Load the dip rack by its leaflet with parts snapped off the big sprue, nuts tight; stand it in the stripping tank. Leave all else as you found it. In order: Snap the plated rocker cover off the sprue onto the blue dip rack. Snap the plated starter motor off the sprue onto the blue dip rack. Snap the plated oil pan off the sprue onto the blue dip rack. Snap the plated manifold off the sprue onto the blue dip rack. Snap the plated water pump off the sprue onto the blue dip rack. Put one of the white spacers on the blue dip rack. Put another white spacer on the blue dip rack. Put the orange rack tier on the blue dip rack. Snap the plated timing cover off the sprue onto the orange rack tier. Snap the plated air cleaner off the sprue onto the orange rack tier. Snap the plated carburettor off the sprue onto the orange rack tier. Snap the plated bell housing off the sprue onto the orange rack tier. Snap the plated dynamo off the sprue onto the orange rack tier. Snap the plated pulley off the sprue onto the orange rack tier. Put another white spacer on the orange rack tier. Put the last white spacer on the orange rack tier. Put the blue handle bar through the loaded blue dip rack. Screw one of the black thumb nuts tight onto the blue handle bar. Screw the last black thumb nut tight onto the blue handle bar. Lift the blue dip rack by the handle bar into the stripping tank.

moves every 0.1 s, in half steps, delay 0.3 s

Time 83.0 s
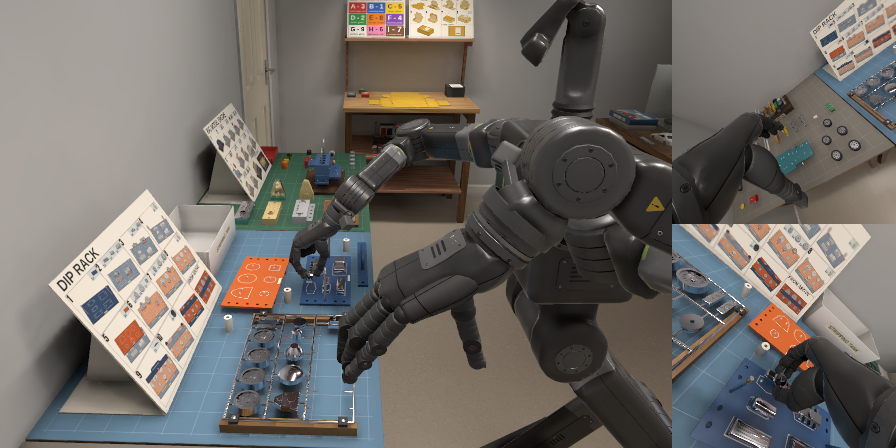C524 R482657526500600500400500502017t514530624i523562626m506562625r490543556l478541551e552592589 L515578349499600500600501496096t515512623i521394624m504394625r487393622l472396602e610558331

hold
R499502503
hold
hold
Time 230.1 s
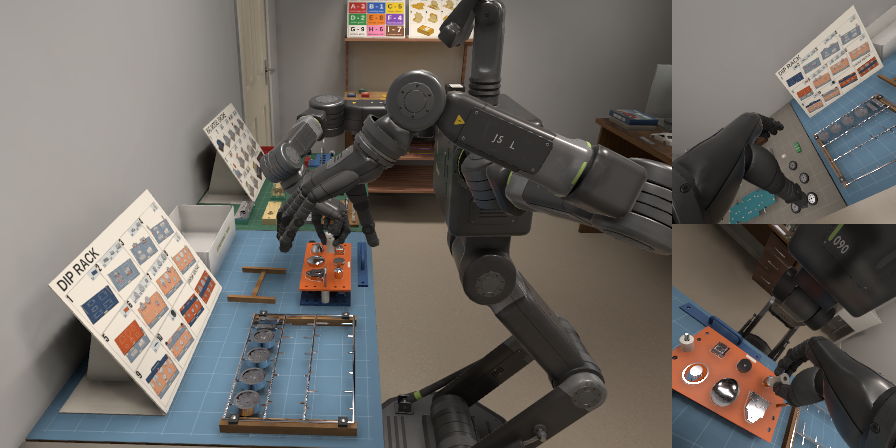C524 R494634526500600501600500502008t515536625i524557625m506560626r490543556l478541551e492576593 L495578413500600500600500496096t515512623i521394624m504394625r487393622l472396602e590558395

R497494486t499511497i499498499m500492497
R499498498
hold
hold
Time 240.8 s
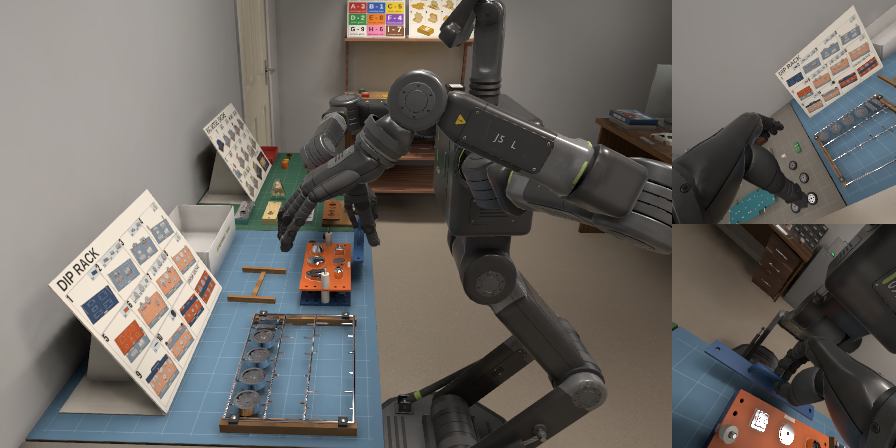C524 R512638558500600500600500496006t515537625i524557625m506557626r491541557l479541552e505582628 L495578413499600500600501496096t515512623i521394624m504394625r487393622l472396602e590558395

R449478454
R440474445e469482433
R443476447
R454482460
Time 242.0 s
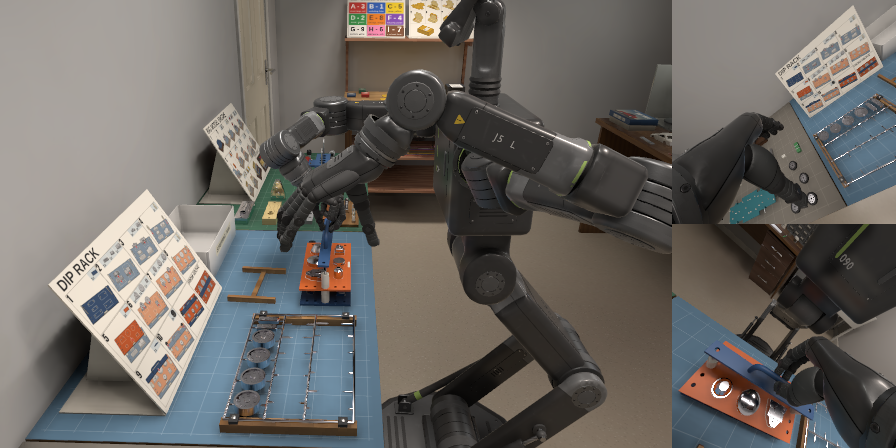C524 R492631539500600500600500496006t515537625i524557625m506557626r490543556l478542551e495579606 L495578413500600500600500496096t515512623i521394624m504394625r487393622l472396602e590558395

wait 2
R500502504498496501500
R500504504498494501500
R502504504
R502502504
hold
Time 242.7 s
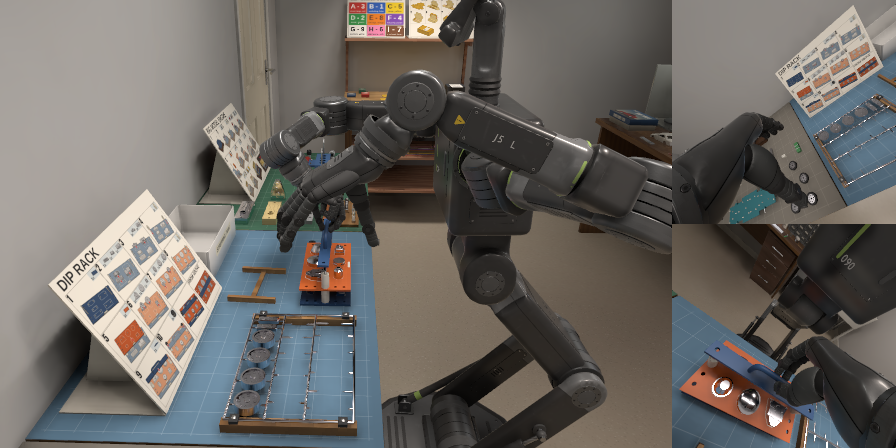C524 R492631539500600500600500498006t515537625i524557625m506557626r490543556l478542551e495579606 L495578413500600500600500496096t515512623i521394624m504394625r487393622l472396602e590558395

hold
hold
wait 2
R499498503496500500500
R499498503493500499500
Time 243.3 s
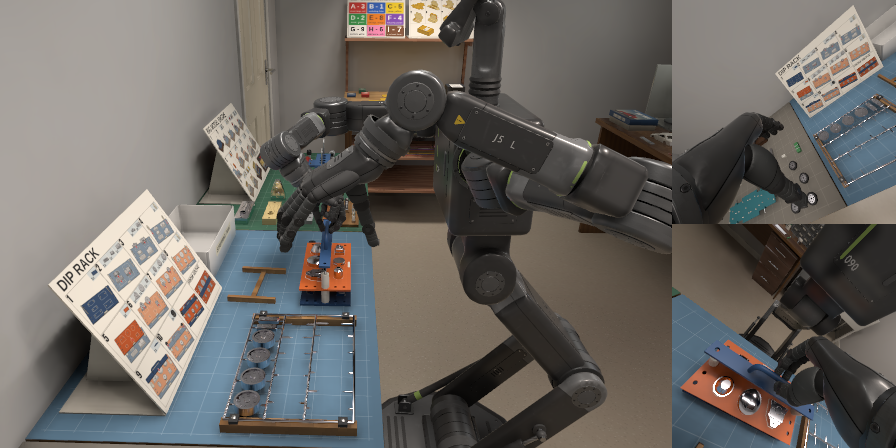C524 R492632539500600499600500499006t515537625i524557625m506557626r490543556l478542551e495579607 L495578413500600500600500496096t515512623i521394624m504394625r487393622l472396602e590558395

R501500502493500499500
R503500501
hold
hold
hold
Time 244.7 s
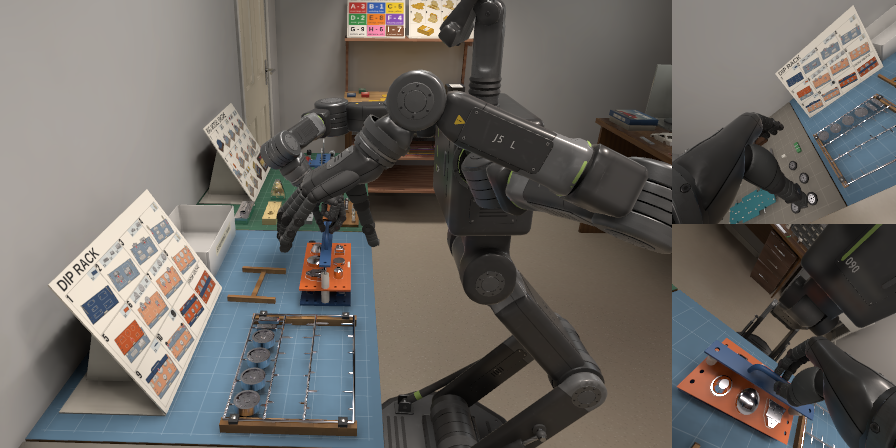C524 R492632539500600496600500499006t515537625i524557625m506557626r490543556l478542551e495580608 L495578413500600500600500496096t515512623i521394624m504394625r487393622l472396602e590558395

R501506502
R500504500
R500506500
R499506503
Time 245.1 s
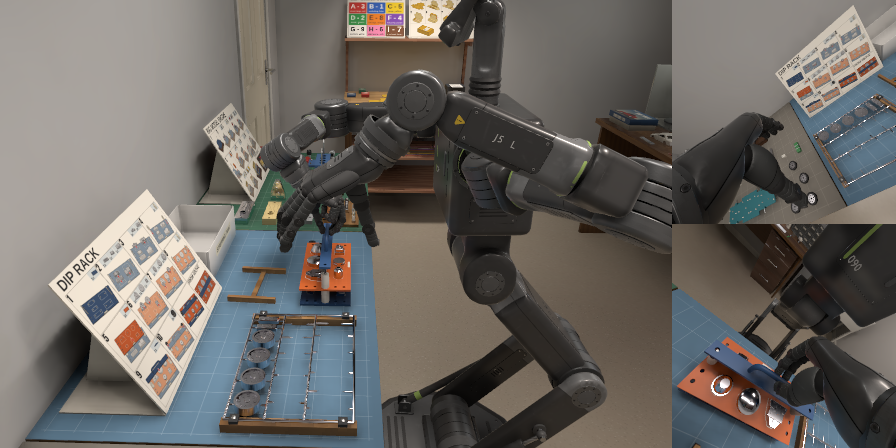C524 R492634539500600496600500499006t515537625i524557625m506557626r490543556l478542551e495581608 L495578413500600500600500496096t515512623i521394624m504394625r487393622l472396602e590558395

R499508503
R499508503
R501510502
hold
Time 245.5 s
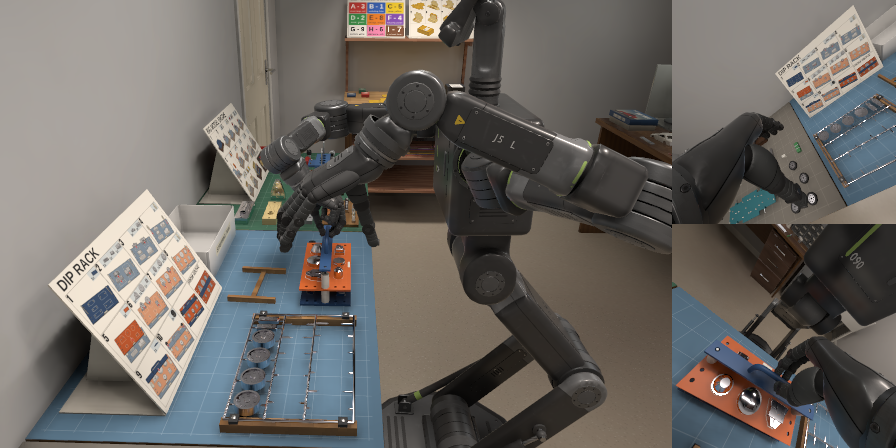C524 R492635539500600496600500499006t515537625i524557625m506557626r490543556l478542551e495582608 L495578413500600500600500496096t515512623i521394624m504394625r487393622l472396602e590558395

R501502502
R501500502
hold
hold
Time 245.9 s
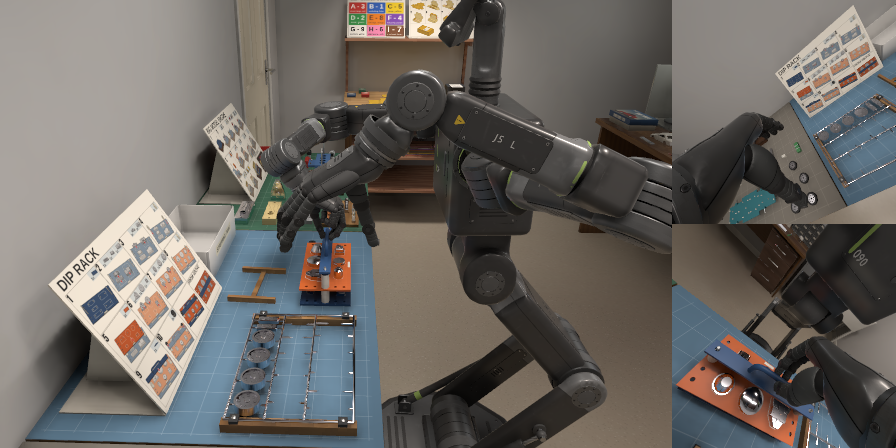C524 R492637539500600496600500499006t515537625i524557625m506557626r490543556l478542551e496583608 L495578413500600500600500496096t515512623i521394624m504394625r487393622l472396602e590558395

R501500502
R499502503
hold
hold
R501500502t501510497m500494497
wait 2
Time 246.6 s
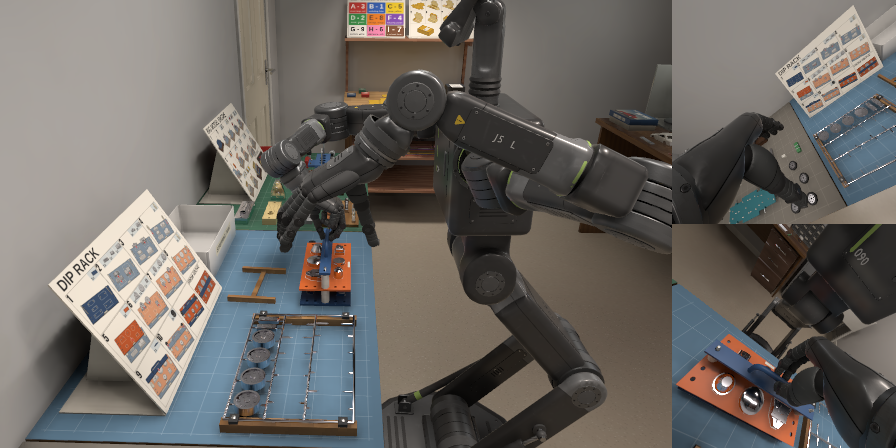C524 R492637539500600496600500499006t515537625i524557625m506557626r490543556l478542551e496583608 L495578413500600500600500496096t515512623i521394624m504394625r487393622l472396602e590558395

hold
Rt501508498i499496499m499496498
Rt500503499i500499499m500499499
Rt500499500i500501500m500501500
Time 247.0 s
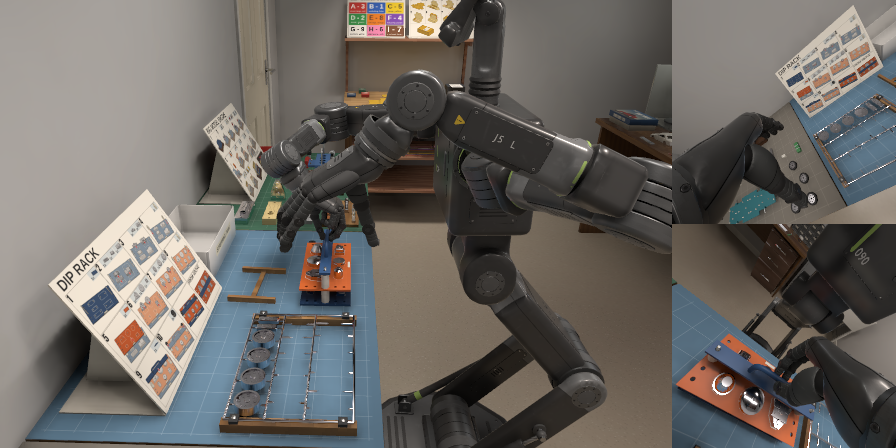C524 R492638539500600496600500499006t515536625i524557625m507557626r490543556l478542551e496584608 L495578413500600500600500496096t515512623i521394624m504394625r487393622l472396602e590558395

Rt500499500i500502500m500501500
Rt500498500i500502500m500502500
Rt500498500i500503500m500502500
Rt500495500i500505500m500506500r500499501l500499501
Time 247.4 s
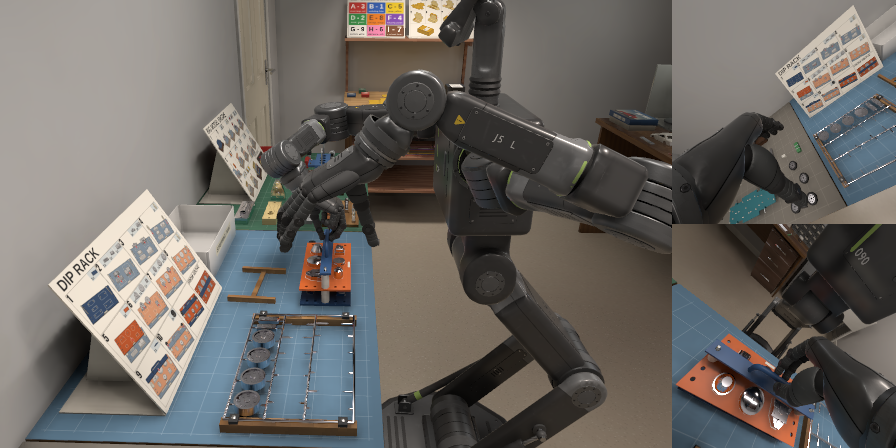C524 R492638539500600496600500499008t515535625i524558625m507558626r490543556l478542551e496584608 L495578413500600500600500496096t515512623i521394624m504394625r487393622l472396602e590558395

Rt500493500i500507501m500508500r500499502
Ri500505500r500498506l501498505
Rm500503500r500499504l500499504
Rr500497505l501499506
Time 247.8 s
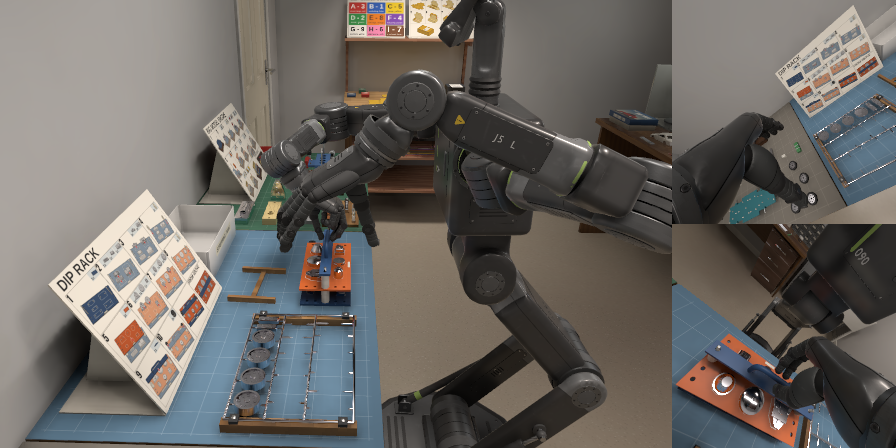C524 R492637539500600496600500499016t515532625i524562625m507562626r490542556l478541551e496584608 L495578413500600500600500496096t515512623i521394624m504394625r487393622l472396602e590558395

Rr500498503
Rr500499503l501499503
Rr500500502
Rl500500501
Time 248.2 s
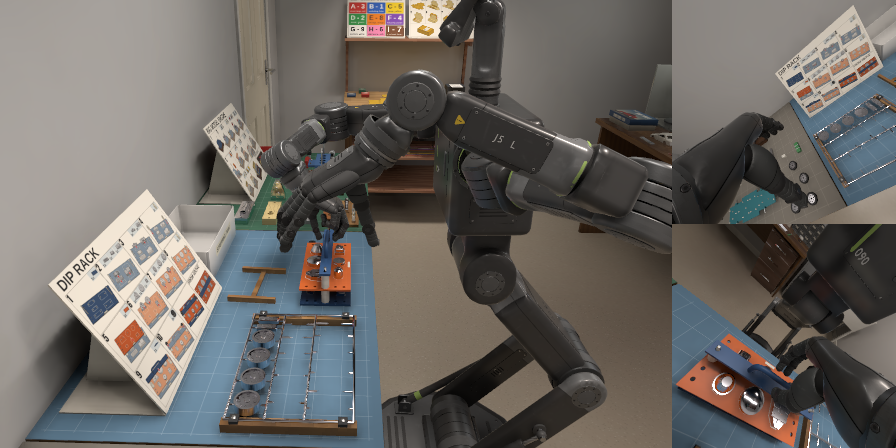C524 R492637539500600496600500499024t515527625i524566625m507567626r490540562l478540557e496583608 L495578413500600500600500496096t515512623i521394624m504394625r487393622l472396602e590558395

Rr500501502l500500501
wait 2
R501490502e499486503
R500480504t500498499i500502500m500502499
R500468518500502500500m500502500
R500464536t500498500i500502500
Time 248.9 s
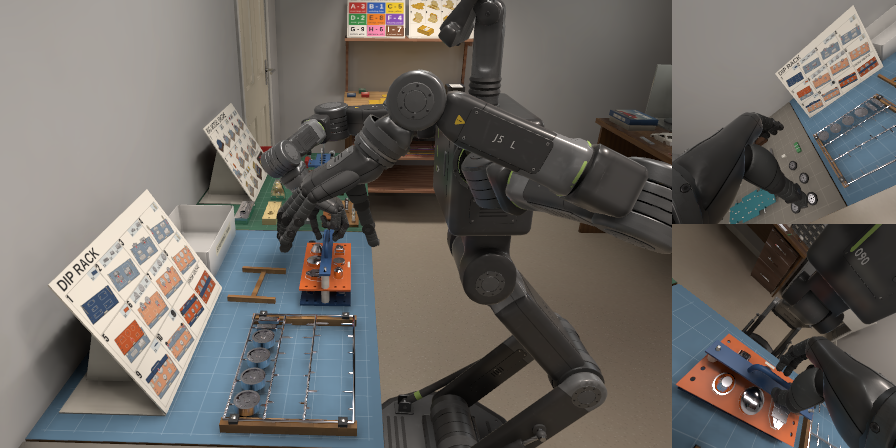C524 R492637539500600496600500499025t515527625i524566625m507567626r490540566l479539560e496583608 L495578413500600500600500496096t515512623i521394624m504394625r487393622l472396602e590558395

R499472567
R498486588
R497502590e533496568
R499514580e530498557
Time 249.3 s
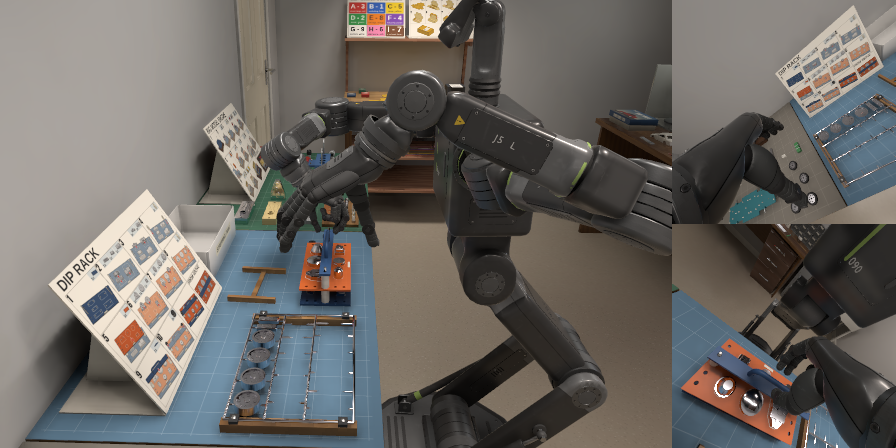C524 R492632542500600496600500498028t515525624i524568625m507568625r490540566l479539560e496580611 L495578413500600500600500496096t515512623i521394624m504394625r487393622l472396602e590558395

R499530580e534506557
R499542589502502499500e540518560
R497550599e545520560
R497556604503502501500e545518556
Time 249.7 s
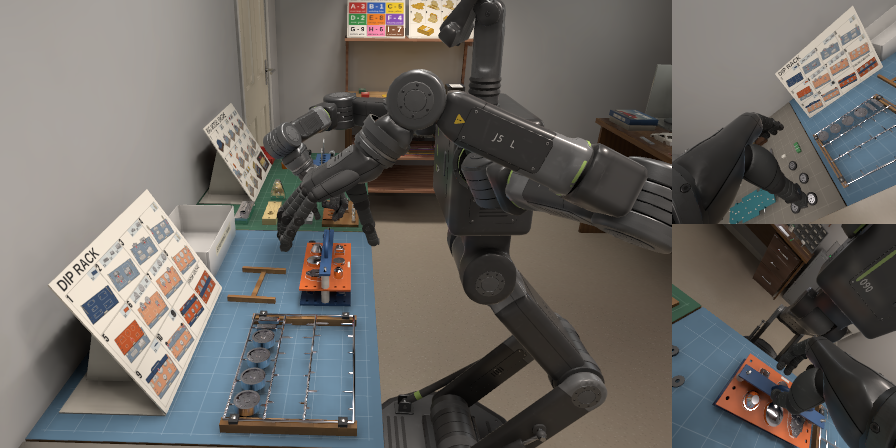C524 R492632558500600495600500498029t515525625i524569625m507569626r490540566l479539560e502579623 L495578413500600500600500496096t515512623i521394624m504394625r487393622l472396602e590558395

R498558601e544516550
R499558598504502500500e541514543
R497556595506500499500
R497552590506500499500
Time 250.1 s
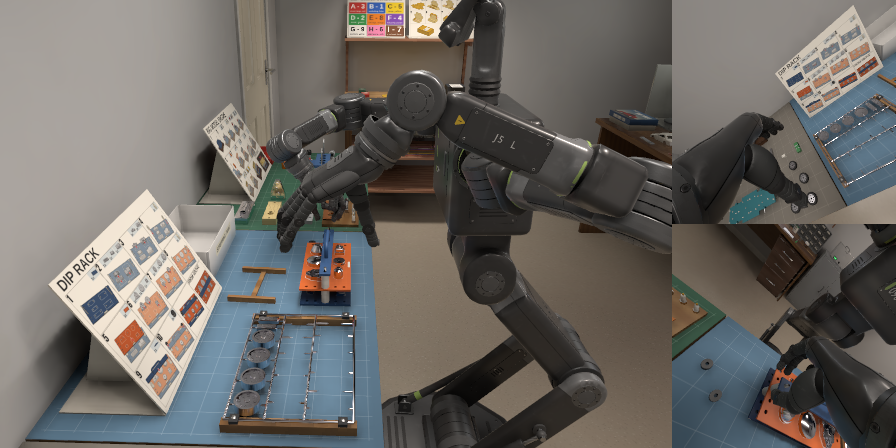C524 R491640573500600496600500497029t515525625i524569625m507569626r490540566l479539560e510583635 L495578413500600500600500496096t515512623i521394624m504394625r487393622l472396602e590558395

R497540572
R500528551
R500514527
R499506512
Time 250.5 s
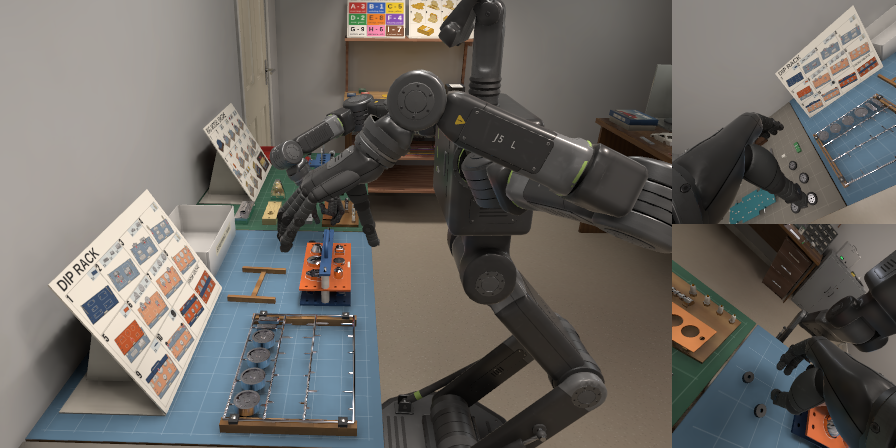C524 R490652594500600499600500496029t515525625i524569625m507569626r490540566l479539560e518586643 L495578413500600500600500496096t515512623i521394624m504394625r487393622l472396602e590558395

hold
hold
hold
R503514501
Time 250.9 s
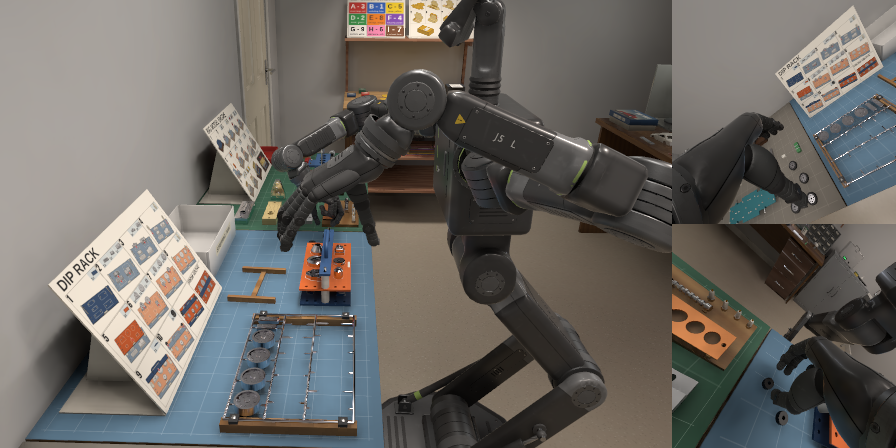C524 R490656601500600500600500496029t515525625i524569625m507569626r490540566l479539560e520587645 L495578413499600500600501496096t515512623i521394624m504394625r487393622l472396602e590558395

R505528502
R505538502
R501538502
R500532500
R498526501t500504500i500498500m500497500
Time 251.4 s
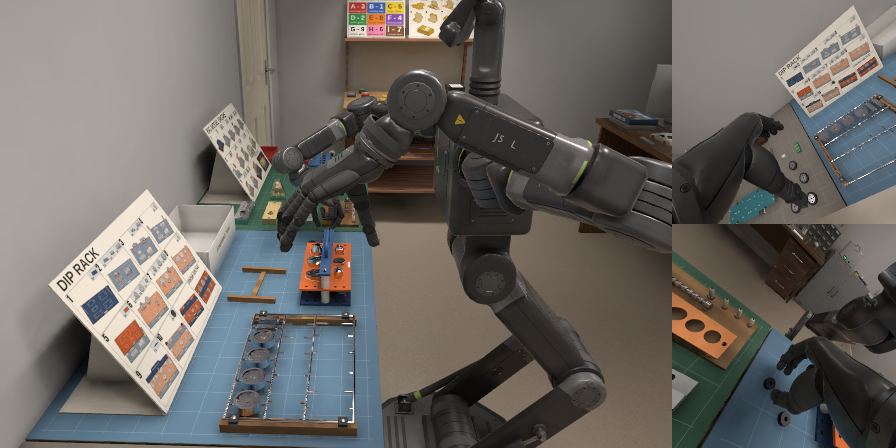C524 R491659601500600500600500496029t515525625i524569625m507569626r490540566l479539560e520588645 L495578413500600500600500496096t515512623i521394624m504394625r487393622l472396602e590558395

R498516501t500506500i500496500m500494500
Rt500506500
Rt500505500i500496501m500494500
R501500502t500505500i500496501m500494500
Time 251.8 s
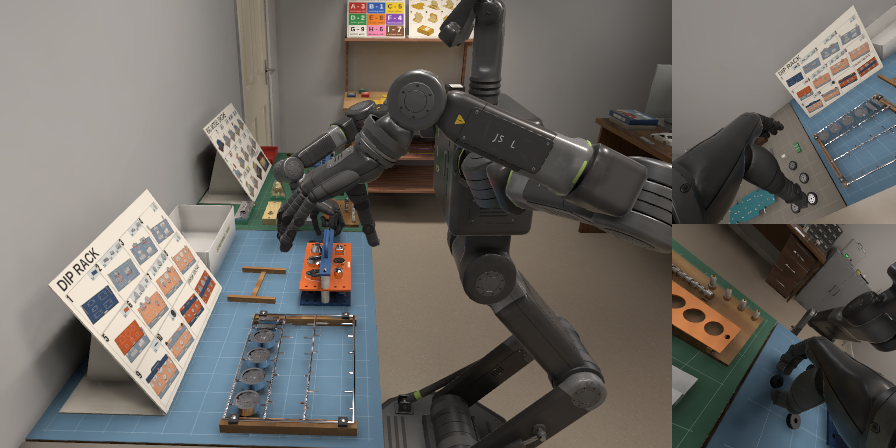C524 R491665601500600500600500496028t515525625i524568625m507568626r490540566l479539560e520591644 L495578413500600500600500496096t515512623i521394624m504394625r487393622l472396602e590558395

Rt500505500i500495500m500494500
Rt500500499i500493499m500499499
Rt500500499i500493499
Ri500496500
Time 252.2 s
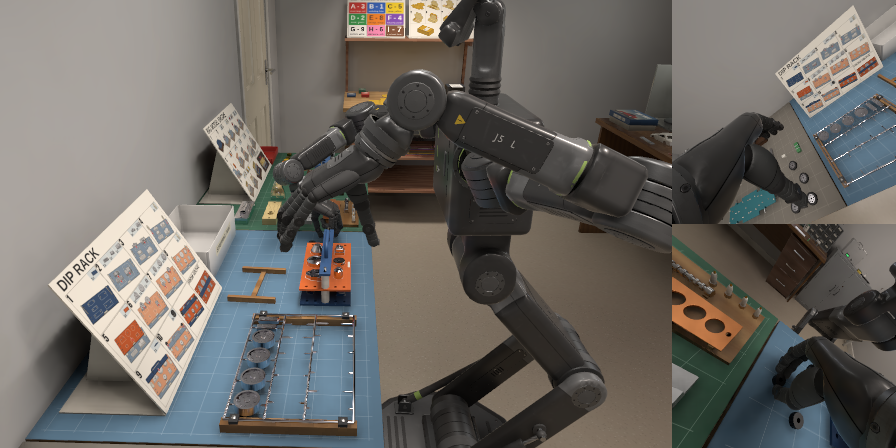C524 R491666601500600500600500496016t515531625i524564626m507561626r490540566l479539560e520591643 L495578413500600500600500496096t515512623i521394624m504394625r487393622l472396602e590558395

Rt501511498i499499499m499494499l500500499
Rt502517496i499497498m499492498r500500497l500500497
Rt502513497i499498498m500494498l501500497
R500494500t501513496i499495498m500493497r500500497e498490501
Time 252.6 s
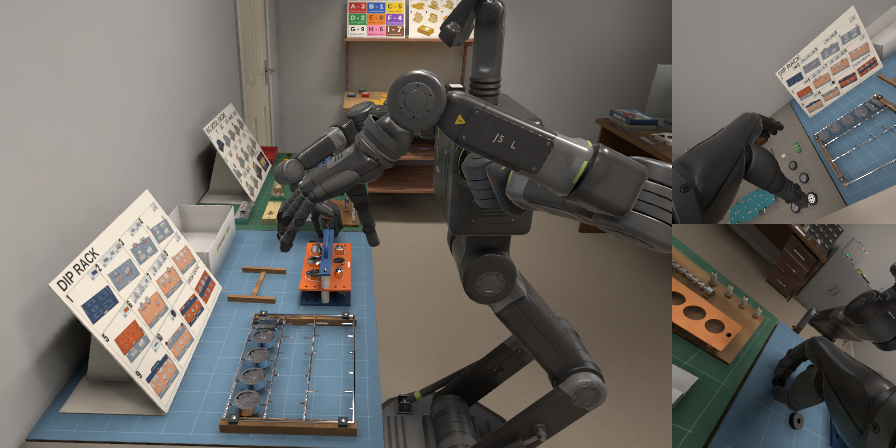C524 R491666601500600500600500496015t514530625i524558626m507561625r490540566l479539560e520591643 L495578413500600500600500496096t515512623i521394624m504394625r487393622l472396602e590558395

R500482500t501513496i499494498m500492496r500500497l501501498
R500464491500498500500t501514496l501500498
R501444475500494500500i498493498r500500497l500500498
R501432448500490500500r500500497l500500498
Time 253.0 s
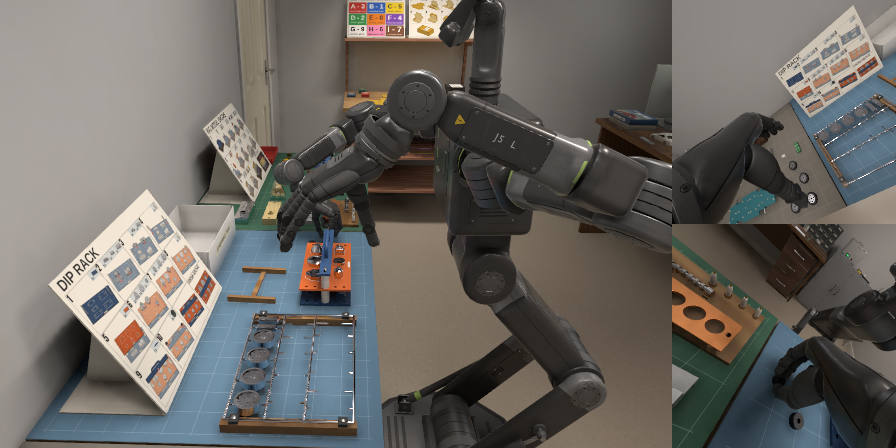C524 R491666601500600500600500496012t515533625i524559625m507560626r490540563l479539557e520591643 L495578413500600500600500496096t515512623i521394624m504394625r487393622l472396602e590558395

R504430425500484500500t501515495l500500498
R503432410502480499500t501516495m499491496r500501497l500501498e452476457
R505434404502480499500l500501498e448476448
R504434407500480500500e448472443
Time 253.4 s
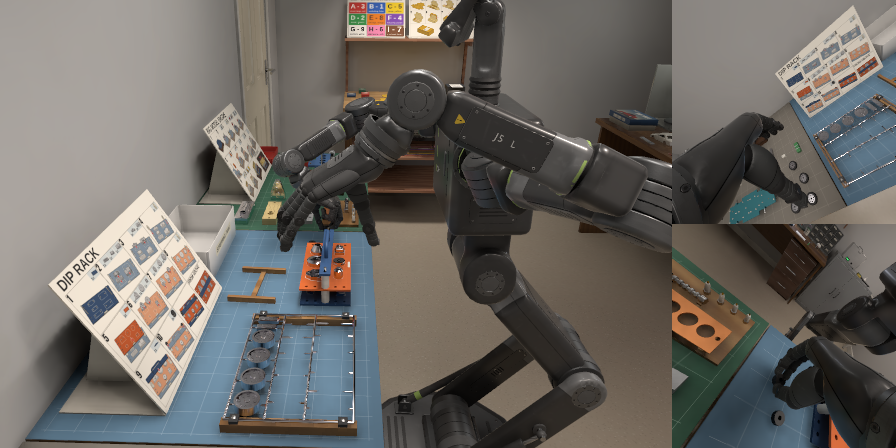C524 R491657596500600500600500500011t515533625i524559625m507559625r491540560l479539554e518587643 L495578413500600500600500496096t515512623i521394624m504394625r487393622l472396602e590558395

R504438411499482498500t502517495i499493498r499501499l500501499e451460441
R504446427499484498500m500490496e457456443
R502460445500488500500i499492497r499501499l500501499e469466455
R502476468500492500500t502518494i498491497r500502499
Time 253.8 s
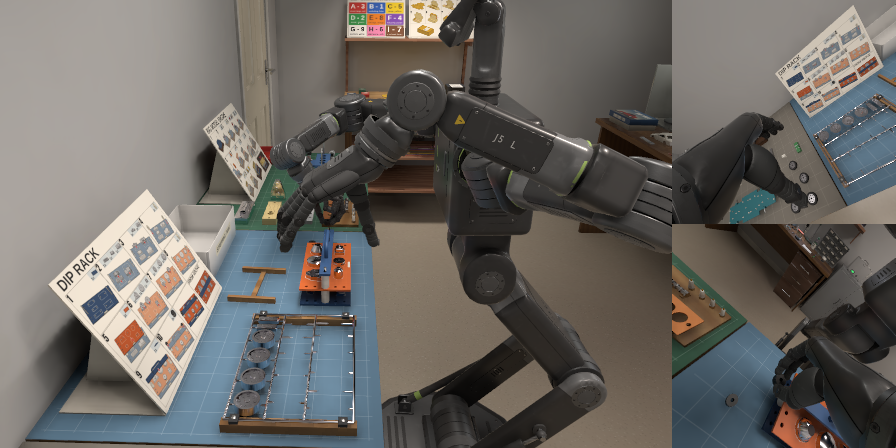C524 R492644578500600501599500513011t514533624i523559625m506559625r491541557l479541552e509583633 L495578413500600500600500496096t515512623i521394624m504394625r487393622l472396602e590558395

R499488485m500489495
Ri498492497
R501498502497500499500
hold
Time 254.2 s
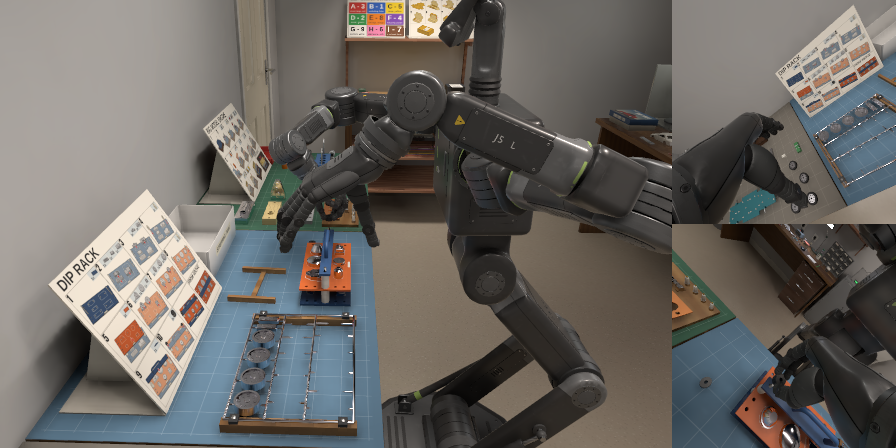C524 R493636566500600501598500522011t515533625i524559625m506559626r490542556l478542551e502576624 L495578413500600500600500496096t515512623i521394624m504394625r487393622l472396602e590558395

R501500502
hold
hold
hold
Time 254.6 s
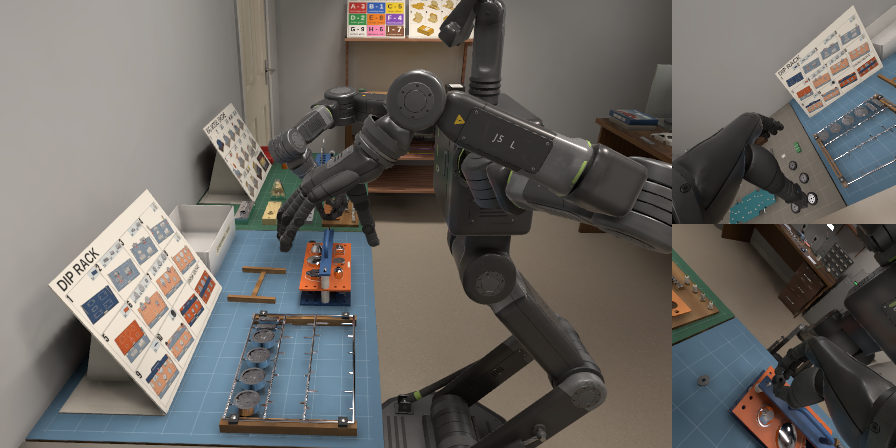C524 R493635566500600500598500522011t514533625i524559625m507559626r490543556l478542551e502576624 L495578413500600500600500496096t515512623i521394624m504394625r487393622l472396602e590558395

R499502503
R499506503
R499510503
R499512503
R499512503
R499512503
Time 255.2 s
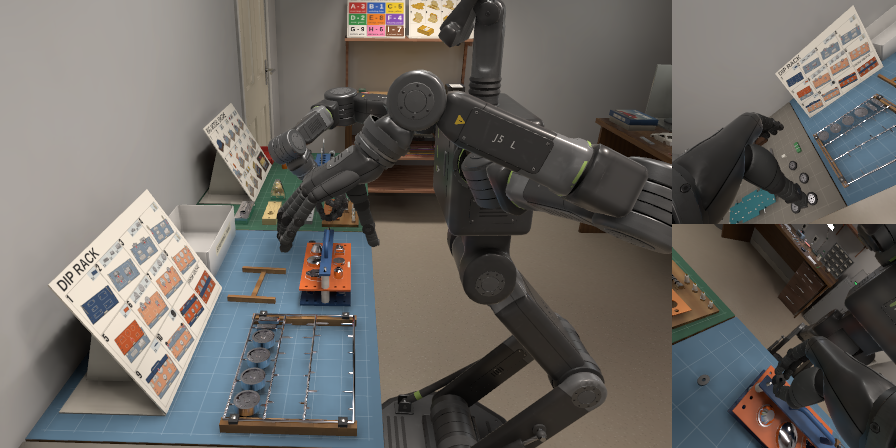C524 R493636566500600500598500522011t514533625i524559625m507559626r490543556l478542551e502577624 L495578413500600500600500496096t515512623i521394624m504394625r487393622l472396602e590558395

R499512503
R499512503
R501512502
R501512502
